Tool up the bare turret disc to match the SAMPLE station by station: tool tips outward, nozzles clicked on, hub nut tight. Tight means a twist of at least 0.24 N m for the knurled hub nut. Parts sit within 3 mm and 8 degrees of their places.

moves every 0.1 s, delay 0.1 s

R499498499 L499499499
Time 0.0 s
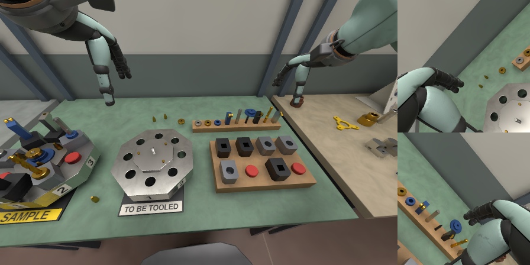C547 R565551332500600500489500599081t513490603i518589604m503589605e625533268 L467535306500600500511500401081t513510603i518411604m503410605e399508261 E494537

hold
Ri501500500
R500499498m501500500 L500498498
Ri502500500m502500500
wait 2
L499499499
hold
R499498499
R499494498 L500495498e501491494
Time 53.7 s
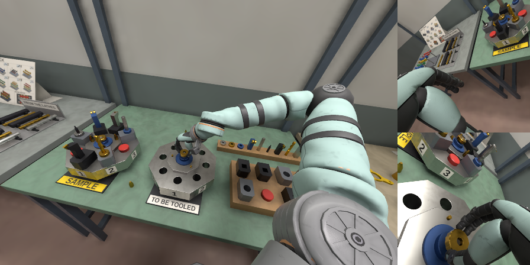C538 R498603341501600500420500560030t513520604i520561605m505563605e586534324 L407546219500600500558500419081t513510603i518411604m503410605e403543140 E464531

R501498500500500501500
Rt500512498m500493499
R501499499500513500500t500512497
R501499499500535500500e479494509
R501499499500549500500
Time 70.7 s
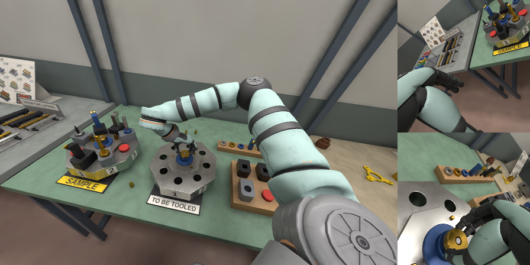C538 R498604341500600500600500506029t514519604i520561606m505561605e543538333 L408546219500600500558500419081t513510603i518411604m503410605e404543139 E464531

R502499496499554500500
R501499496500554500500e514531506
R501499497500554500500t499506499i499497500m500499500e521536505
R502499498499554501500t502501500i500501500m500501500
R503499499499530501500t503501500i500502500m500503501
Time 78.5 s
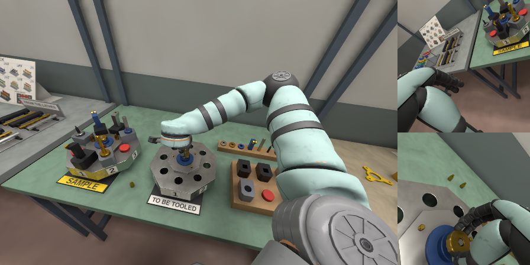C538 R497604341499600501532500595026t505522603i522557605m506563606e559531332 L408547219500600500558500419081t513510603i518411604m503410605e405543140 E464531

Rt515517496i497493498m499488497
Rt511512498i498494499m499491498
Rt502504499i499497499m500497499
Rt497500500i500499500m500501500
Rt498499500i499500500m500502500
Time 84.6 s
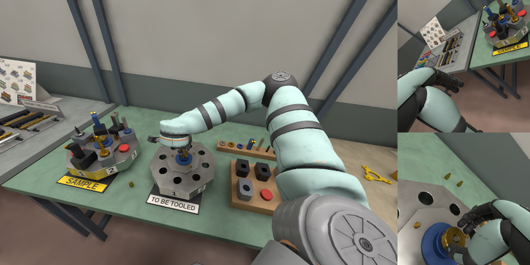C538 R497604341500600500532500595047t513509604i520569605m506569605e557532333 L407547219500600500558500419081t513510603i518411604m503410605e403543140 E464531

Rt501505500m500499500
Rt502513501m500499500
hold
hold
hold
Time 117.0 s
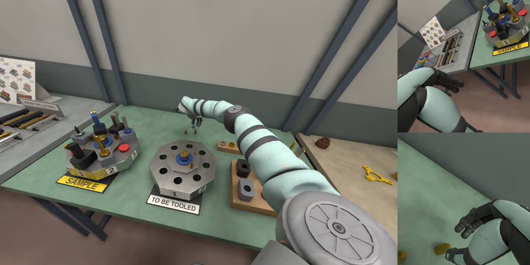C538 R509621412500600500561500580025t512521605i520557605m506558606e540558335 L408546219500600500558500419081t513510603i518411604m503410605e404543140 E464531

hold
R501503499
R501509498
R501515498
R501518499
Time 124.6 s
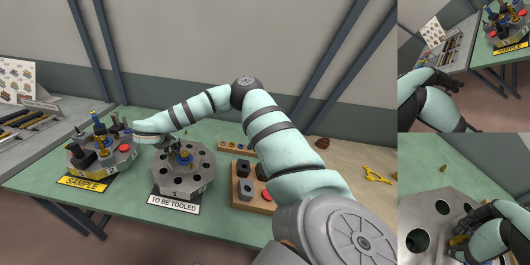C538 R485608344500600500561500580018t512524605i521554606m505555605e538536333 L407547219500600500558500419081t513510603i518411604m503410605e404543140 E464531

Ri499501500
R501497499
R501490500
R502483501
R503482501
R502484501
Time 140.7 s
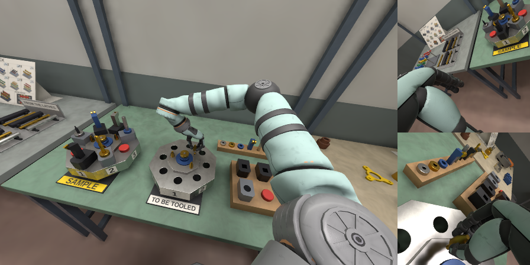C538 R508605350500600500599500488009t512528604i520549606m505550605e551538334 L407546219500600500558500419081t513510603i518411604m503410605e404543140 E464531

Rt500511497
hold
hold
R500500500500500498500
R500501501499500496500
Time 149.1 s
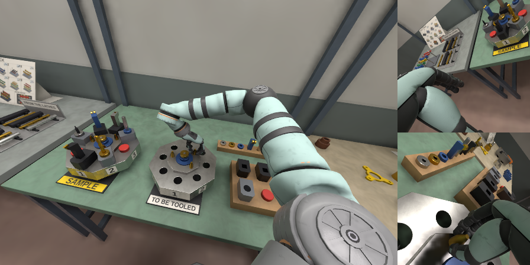C538 R508609349500600500599500488011t513528604i520552606m506552605e551541335 L407546219500600500558500419081t513510603i518411604m503410605e404543140 E464531

Ri500496499
R501497499
Rt501506498m500496499
Rt500504499i499498499m500497499
Rt500501500i500499500m500499500
Rt500499500i500501500m500501500
Rt500499500i500502500m500502500
Rt500498500i500502500m500502500
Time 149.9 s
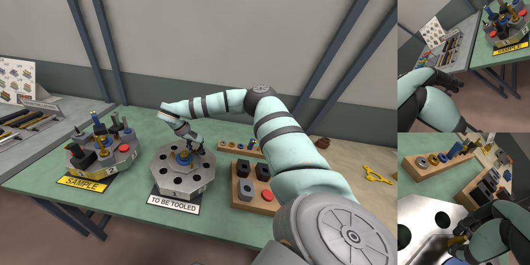C538 R508608349500600500599500488012t513527604i520551605m506552606e551541335 L407546219500600500558500419081t513510603i518411604m503410605e404543140 E464531

Rt500497500i500503500m500503500
Rt500495500i500505500m500505500
Rt500495500
hold
Ri500502500
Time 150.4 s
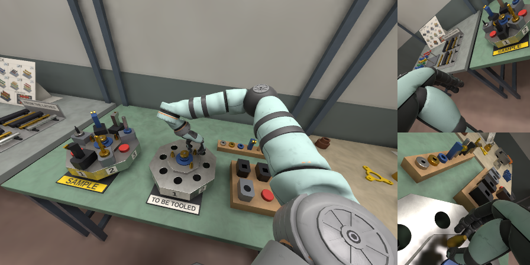C538 R508608349500600500599500488024t512521604i520557605m506558605e551541335 L407546219500600500558500419081t513510603i518411604m503410605e404543140 E464531

R501498499i500501500
R501493499
R501486499
R501476500
R501469500
R501473499
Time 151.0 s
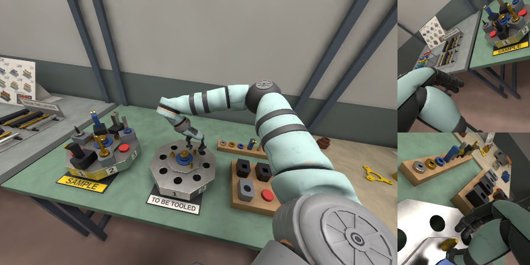C538 R508600349500600500599500488025t512521604i520558605m506558605e552534333 L407546219500600500558500419081t513510603i518411604m503410605e404543140 E464531

R501482499
R501491500
hold
hold
hold
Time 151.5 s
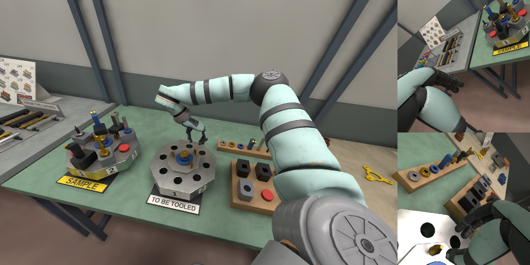C538 R508594349500600500599500488025t512521604i520558605m506558605e552531332 L407547219500600500558500419081t513510603i518411604m503410605e404543140 E464531

hold
B501502494
B502505484
B504508473
B505512463
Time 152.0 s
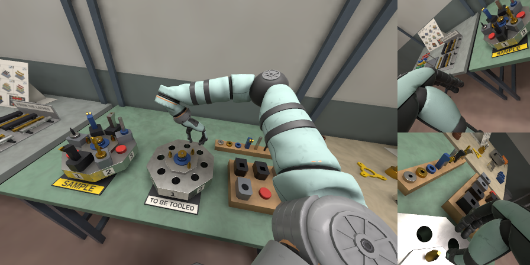C538 R508594349500600500599500488025t512521604i520558605m506558605e551531332 L407546219500600500558500419081t513510603i518411604m503410605e403543140 E464531

B507515453
B509517444
B510519437
B510521431
B511522427
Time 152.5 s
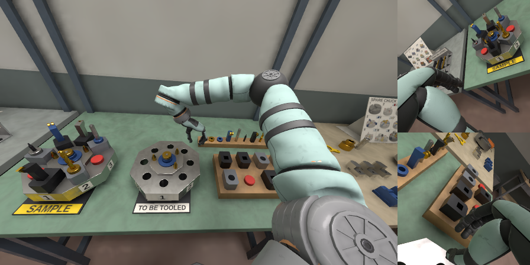C538 R508594349500600500599500488025t512521604i520558605m506558605e552531332 L407547219500600500558500419081t513510603i518411604m503410605e404543140 E464531

B512523425
B512523424
B512523424
B511522427
B510521432
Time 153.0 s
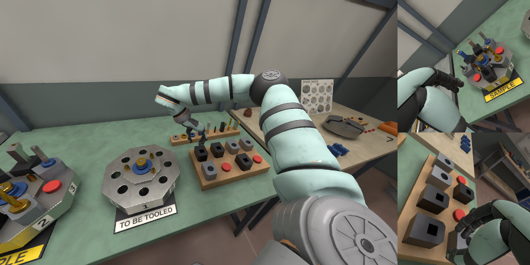C538 R508594349500600500599500488025t512521604i520558605m506558605e552531332 L407547219500600500558500419081t513510603i518411604m503410605e404543140 E464531

B510519437
B509517444
B507514453
B505511463
B504508473
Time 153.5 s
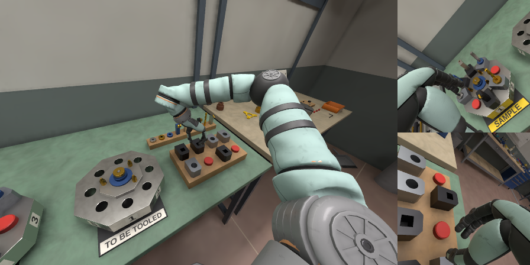C538 R508594349500600500599500488025t512521604i520558605m506558605e552531332 L408547219500600500558500419081t513510603i518411604m503410605e404543140 E464531

B502505484
hold
hold
hold
hold
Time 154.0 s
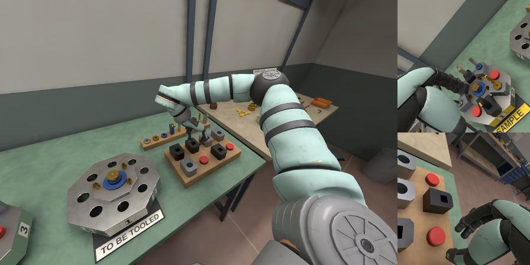C538 R508594349500600500599500488025t512521604i520558605m506558605e552531332 L407546219500600500558500419081t513510603i518411604m503410605e404543140 E464531

hold
hold
hold
hold
R503501499500497500500t500496500i500504500m500504500
R504504499500493500500t500490500i500509500m500509500
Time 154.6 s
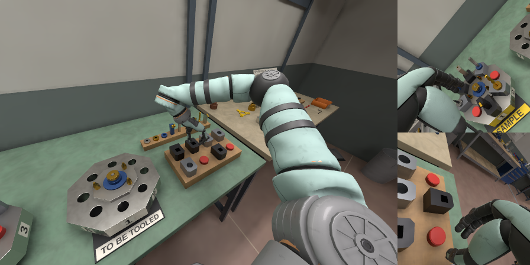C538 R508594349500600500599500488025t512521604i520558605m506558605e552531332 L407546219500600500558500419081t513510603i518411604m503410605e404543140 E464531

R507508499500488500500t500487500i500512500m500512500
R510512499500482500500
R512514498500478500500
R513514498500476501500i500502500
R514515498500475501500
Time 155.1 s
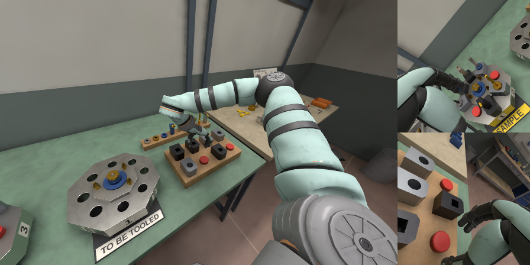C538 R513601349500600500598500520050t512508604i520570605m506570605e558532332 L407547219500600500558500419081t513510603i518411604m503410605e404543140 E464531

R514516498500476500500
R512516498500478500500
R510515499500481500500
R507512499500487500500
R505507499500492500500
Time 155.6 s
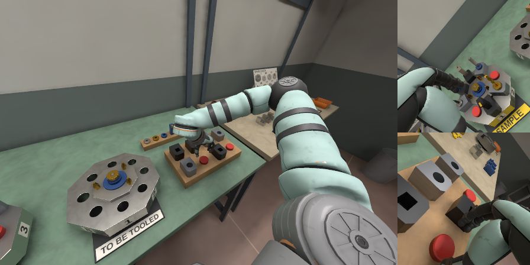C538 R519610348500600500581500558051t512507604i520571605m506571605e566535332 L407546219500600500558500419081t513510603i518411604m503410605e403543140 E464531

R503502499
R501500499
hold
hold
R501502500
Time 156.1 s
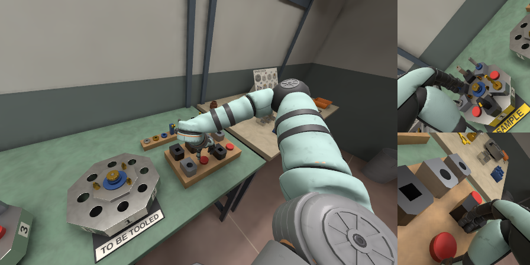C538 R519612348500600499579500562051t512507604i520571605m506571605e567535332 L407546219500600500558500419081t513510603i518411604m503410605e404543140 E464531

R501507501
R501512500
R501515500
R501513500
R501507499
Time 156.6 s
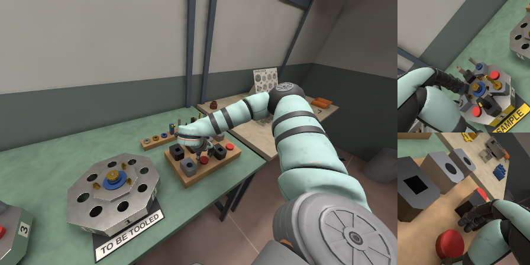C538 R519618349500600499579500562051t512507604i520571605m506571605e565539333 L407546219500600500558500419081t513510603i518411604m503410605e404543140 E464531

R501502499
R501500499
hold
Rt500506500i500495500m500494500
Rt500512500i500489500m500489500
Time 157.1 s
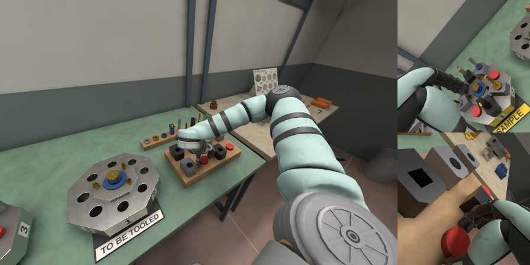C538 R520620348500600499579500562049t512508604i520570606m506570606e565540333 L407546219500600500558500419081t513510603i518411604m503410605e404543140 E464531

Rt501504500i500499500m499498500
Rt501510499i499496499m499496499
Rt501517497i499494499m499493498
Rt501521495i499490498m500490497
hold
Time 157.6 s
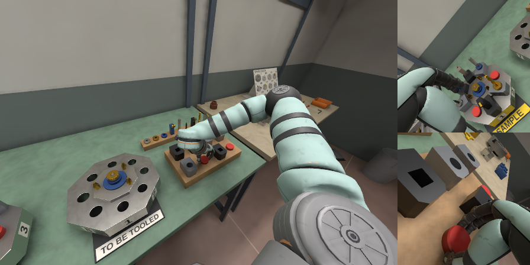C538 R520620348500600499579500562035t513516604i520564605m505564605e565540333 L407546219500600500558500419081t513510603i518411604m503410605e404543140 E464531

Rt501520495i499489498m500489497
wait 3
R501491500
R501482500
R500472499
R498465498501498500500
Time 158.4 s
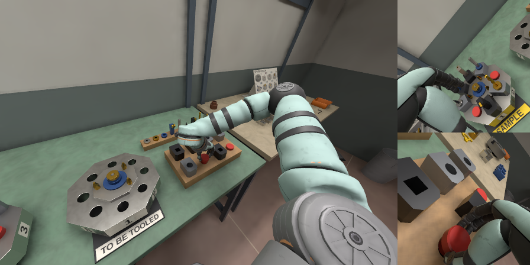C538 R519613348500600500579500562035t513516604i520564605m505564605e567536332 L407546219500600500558500419081t513510603i518411604m503410605e404543140 E464531

R490464495500493500500
R479467491500487500500
R465474488500480500500
R455482484500474500500
R452489482500471500500
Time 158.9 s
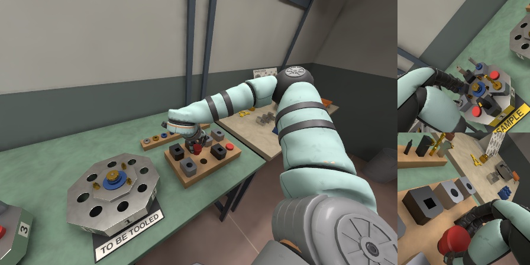C538 R504598343500600500556500583035t513516604i520564605m505564605e560527330 L407546219500600500558500419081t513510603i518411604m503410605e403543140 E464531

R452496482500471500500
R452501482500471501500e470505503
R452504481499470501500e472508503
R452508482499470501500e470512502
R453511483500471501500
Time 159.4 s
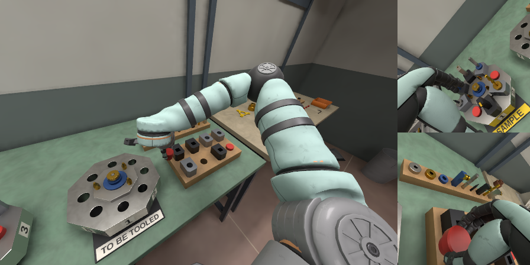C538 R477599333501600500503500600035t513516604i520564605m505564605e543529331 L407547219500600500558500419081t513510603i518411604m503410605e404543140 E464531

R458512484500475502500
R466513487500479502500
R478512491500486501500
R489509495499492501500
R497505498
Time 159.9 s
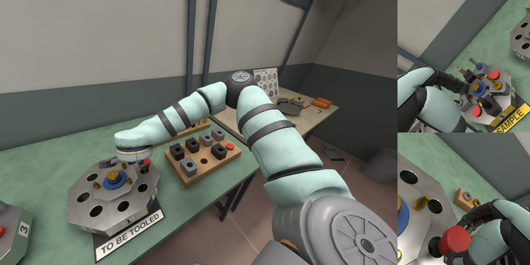C538 R461606327501600500470500595035t513516604i520564605m505564605e533534331 L408546219500600500558500419081t513510603i518411604m503410605e404543140 E464531

R500501500500499501500
hold
hold
R502500499
R502502498
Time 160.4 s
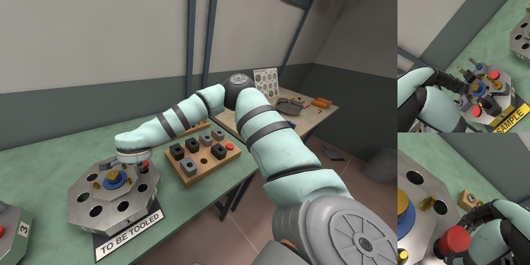C538 R460607327500600500469500595035t513516604i520564605m505564605e532535331 L408546219500600500558500419081t513510603i518411604m503410605e404543140 E464531

R501503499
R501504500
R502506500
R502508499
R501509499
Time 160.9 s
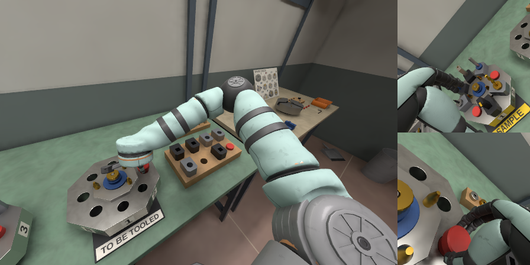C538 R460610327500600500469500595035t513516604i520564605m505564605e531537332 L408546219500600500558500419081t513510603i518411604m503410605e404543140 E464531

R501509500
R501506500
R501503500
hold
hold
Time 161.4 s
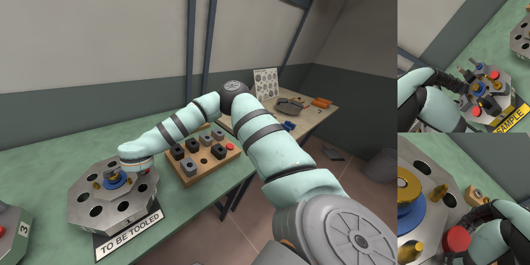C538 R460614327500600500469500595035t513516604i520564605m505564605e530539332 L408546219500600500558500419081t513510603i518411604m503410605e404543140 E464531

hold
Rt501516497i499493499m500493498
Rt500505500i500498500m500497500
Rt500499500i500501500m500501500
Rt500499500i500501500m500501500
Rt500499500i500502500m500502500
Rt500498500i500502500m500503500
Rt500493500i500506500m500506500
Rt500492500i500508500m500508500
Rt500492500i500508500m501508500
Rt501494500i500506500m501506500
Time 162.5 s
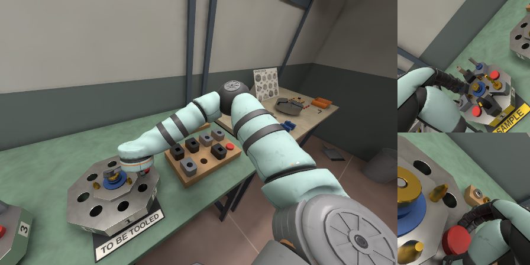C538 R460614327500600500469500595050t512508605i520571605m505570605e530539332 L408546219500600500558500419081t513510603i518411604m503410605e404543140 E464531

R502499500i499504500
R503494501500501500500t500499500i500499500m500501501
R506488504500503500500t500502500i500499500
R515482511500508500500m500499500
R525480519500513500500t500501500
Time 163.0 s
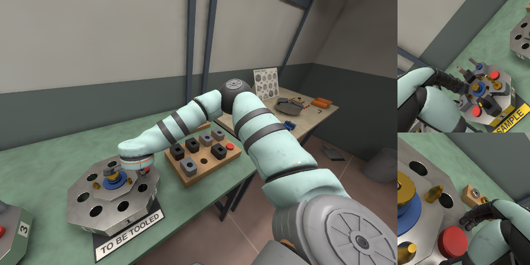C538 R462610328500600500472500596056t513505605i520574605m506574606e534536332 L408546219500600500558500419081t513510603i518411604m503410605e404543140 E464531

R534483527500518500500t500499500
R540486533500523500500m500501500
R543489536500525500500
R544492537500525499500
R545495537500525499500
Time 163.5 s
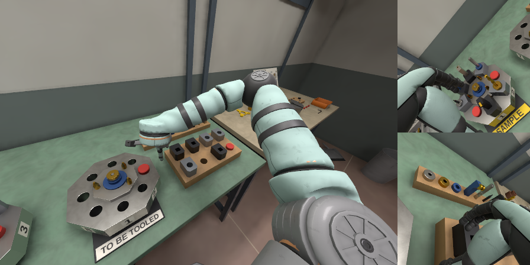C538 R482603345499600499512501599057t513505605i520574605m506574605e550531332 L408546219500600500558500419081t513510603i518411604m503410605e404543140 E464531

R545496537501526499500
R545498537501526499500
R545500537500526499500
R545501537500526500500
R543503535501524500500
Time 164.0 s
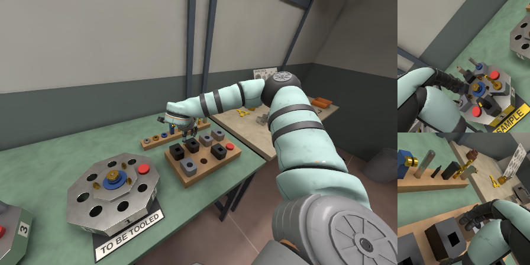C538 R506602366500600499557501582057t513505605i520574605m506574605e562532332 L408546219500600500558500419081t513510603i518411604m503410605e404543140 E464531

R538505531501521499500
R531506525501518499500
R521506516501512499500
R511505508501506500500
R505503503
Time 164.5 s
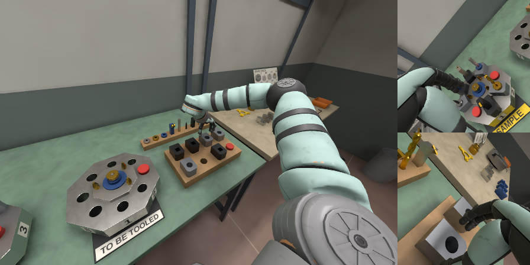C538 R522606380500600500581500559057t513505605i520574605m506574605e565536332 L407546219500600500558500419081t513510603i518411604m503410605e403543140 E464531

hold
hold
hold
R500503499
R500508499
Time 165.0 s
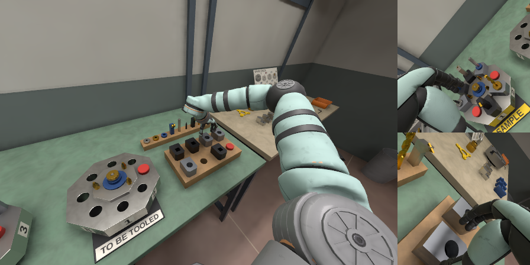C538 R523607380500600500581500559057t513505605i520574605m506574605e565536332 L408546219500600500558500419081t513510603i518411604m503410605e404543140 E464531

R501514500
R501517500
R501514499500500500500
R501509499
R500503499
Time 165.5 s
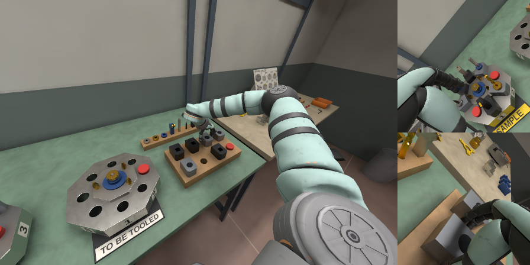C538 R523615380500600500581500559057t513505605i520574605m506574605e563540333 L408546219500600500558500419081t513510603i518411604m503410605e404543140 E464531

hold
hold
Rt500503500i500497500m500497500
Rt500505500i500494500m500495500
hold
Rt500504500i500495500m500495500
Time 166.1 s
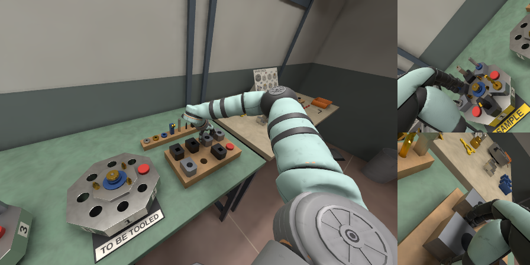C538 R523616380500600500581500559049t513509605i520570605m506570605e563541334 L408546219500600500558500419081t513510603i518411604m503410605e404543140 E464531

Rt500504500i500495500m500495500
Rt500504500i500495500m500495500
Rt500505500i500497500m500498500
Rt501520497i499491499m499492498
Rt502533491i498485497m499485495
Rt503536489i498482497m499483495
Rt503537488i498480496m500481494
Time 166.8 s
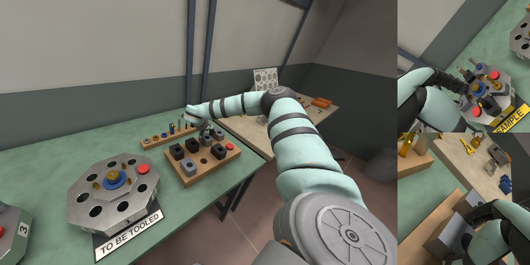C538 R523616380500600500581500559042t513512605i520567605m505567605e563541334 L408546219500600500558500419081t513510603i518411604m503410605e404543140 E464531

hold
R501492499
R501485499
R501474500
R500466498
R499457496e504487496
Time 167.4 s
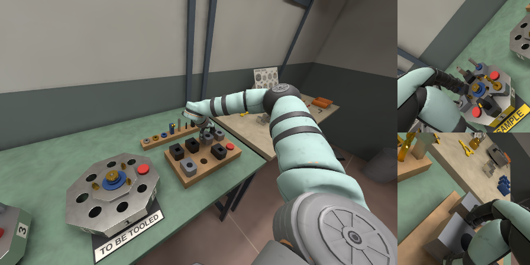C538 R523609380500600500581500559042t513512605i520566605m506566605e565536331 L408546218500600500558500419081t513510603i518411604m503410605e404543139 E464531

R497454495500499500500e503485495
R491458487500496500500e500481494
R483464478500494500500e495482495
R475471468500491500500e491484496
R468478460500488499500e488486497
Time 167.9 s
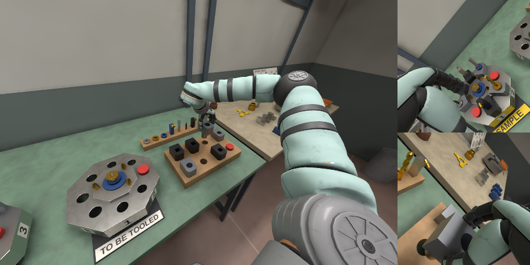C538 R517590373499600500577500564042t513512605i520566605m506566605e566527329 L407546219500600500558500419081t513510603i518411604m503410605e403543139 E464531

R465484456500486499500e484490499
R465489456500486500500e481490499
R465494456499487501500e477493500
R465497455499487500500e473496501
R465500455499486500500e468497500
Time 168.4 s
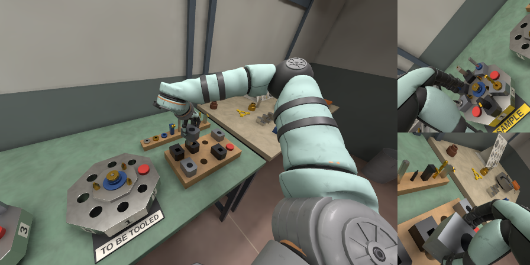C538 R498586350500600500558500582042t513512605i520566605m506566605e555523329 L408546219500600500558500419081t513510603i518411604m503410605e404543139 E464531

R465501455499486501500e467498499
R465503456500486501500e464500498
R466505456500486500500
R466507456499487500500
R467508457499487501500
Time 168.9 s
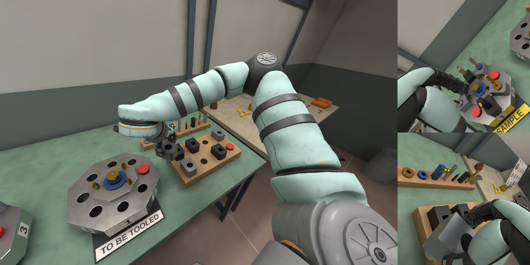C538 R479590326501600501534499594042t513512605i520566605m506566605e535523327 L408546219500600500558500419081t513510603i518411604m503410605e404543140 E464531

R471509462499488501500
R477509469499490501500
R484506478499493501500
R491503486500496501500
hold
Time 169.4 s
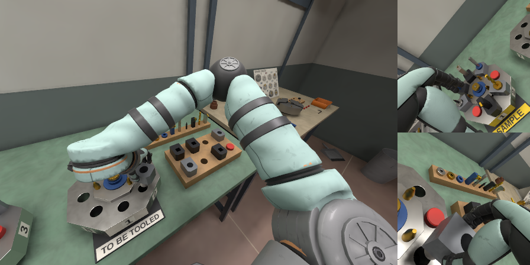C538 R466596310500600500517500599042t513512605i520566605m506566605e520526323 L408546219500600500558500419081t513510603i518411604m503410605e404543140 E464531

R501497498
hold
hold
R501497499499500500500
R501498499498500500500
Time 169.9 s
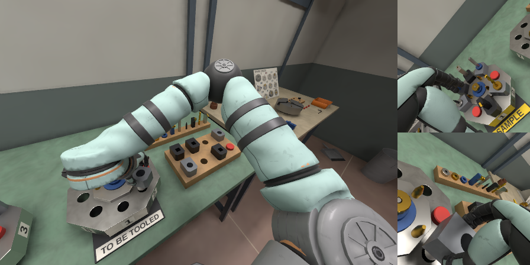C538 R465597309500600500516500599042t513512605i520566605m506566605e519527323 L408546219500600500558500419081t513510603i518411604m503410605e404543140 E464531

R501499499t504537487
R502501499
R502503499
R502505499
R502508499
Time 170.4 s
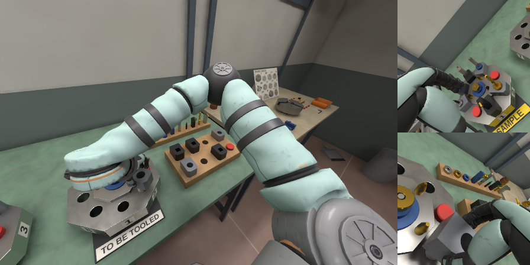C538 R465600309500600499516501599042t513512605i520566605m506566605e519529324 L408546219500600500558500419081t513510603i518411604m503410605e404543140 E464531

R501510499
R501512499e496512502
R502511499500500500500e497514503
R502507499e498510502
R501502499e498505500
